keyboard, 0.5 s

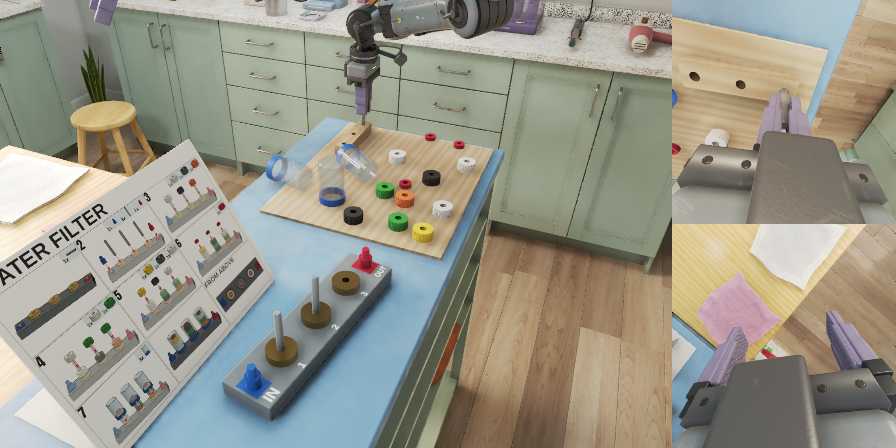R -470 285 1139, -44 88 -20, -42 0 91, 94. L 62 563 1289, 0 100 0, 42 0 91, 10. Base. Camera 638, -1 58 82, 100 1 0

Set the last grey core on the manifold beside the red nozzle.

L> a4 r66 s45 x10
